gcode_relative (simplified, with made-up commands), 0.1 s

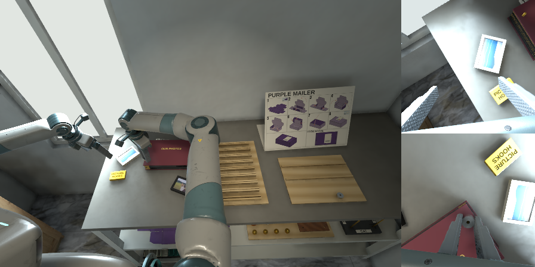R 657 38 66, 0 0 -100, 72 69 0, 24. L 671 263 112, 23 -10 -97, -39 -92 0, 128. Base. Camera 32 -274 907, 67 4 -74, -2 -100 -6

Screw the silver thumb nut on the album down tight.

T1 G91 G1 X-0.2 Y0.5 Z-0.1 A0.0 B0.0 C-11.9 S0.0
T2 G91 G1 X0.0 Y0.0 Z0.0 A0.0 B0.0 C0.0 S128.0
